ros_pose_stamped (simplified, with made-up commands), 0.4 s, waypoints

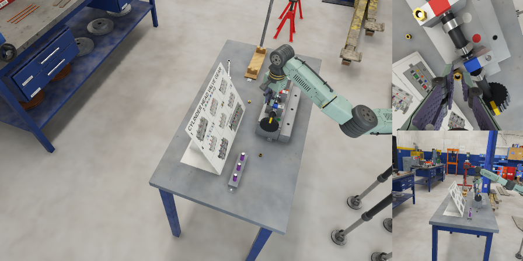R 771 244 181, 0 0 -100, -97 25 0, 12. Base. Camera 499 1117 1107, 38 -47 -80, -80 -60 -3
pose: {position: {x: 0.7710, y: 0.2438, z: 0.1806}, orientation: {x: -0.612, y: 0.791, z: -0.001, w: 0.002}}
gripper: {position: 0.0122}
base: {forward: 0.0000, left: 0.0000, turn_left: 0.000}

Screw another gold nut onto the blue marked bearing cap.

pose: {position: {x: 0.7729, y: 0.2427, z: 0.1805}, orientation: {x: -0.186, y: 0.983, z: -0.001, w: 0.002}}
gripper: {position: 0.0074}
base: {forward: 0.0000, left: -0.0001, turn_left: 0.000}
